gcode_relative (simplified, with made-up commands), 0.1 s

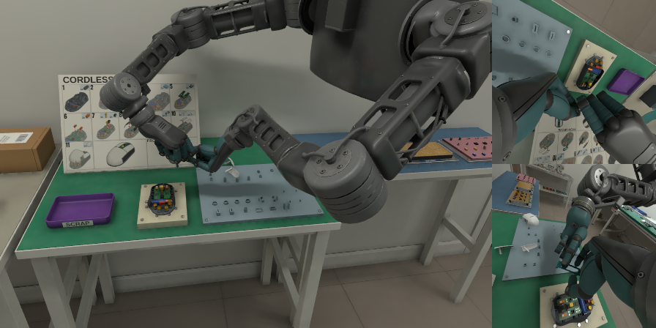R 434 -162 121, -18 -15 -97, -67 74 1, 12, tips 17 28 106, 18 66 108, 6 43 74, -10 40 66. L 407 -168 130, 68 -73 -7, 5 -5 100, 0, tips 15 -41 125, 17 -54 126, 6 -44 70, -10 -41 62. Base. Camera 651 636 587, -40 -77 -50, -90 44 5

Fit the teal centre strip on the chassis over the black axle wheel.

T1 G91 G1 X0.0 Y0.0 Z0.0 A0.0 B0.0 C0.0 S5.7
T2 G91 G1 X0.0 Y0.0 Z0.0 A0.0 B0.0 C0.0 S0.1
